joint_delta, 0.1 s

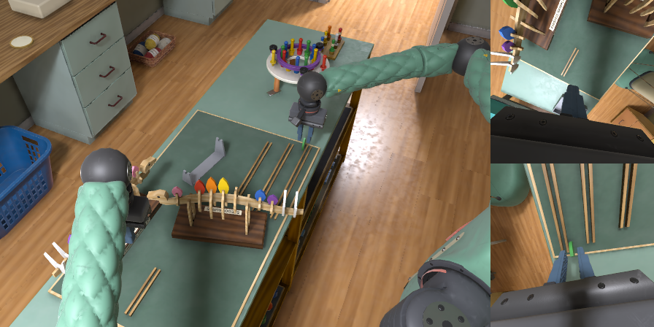R joints 85 49 -91 112 -96 86 -54, 716 -196 65, 0 0 -100, 89 46 0, 20. L joints 100 78 -86 116 98 -102 -11, 629 486 273, 0 0 -100, -77 -64 0, 0. Torso joints 562. Camera 77 653 1069, 50 -46 -73, -67 -74 0

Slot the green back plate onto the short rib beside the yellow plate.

R491499497498490492500500
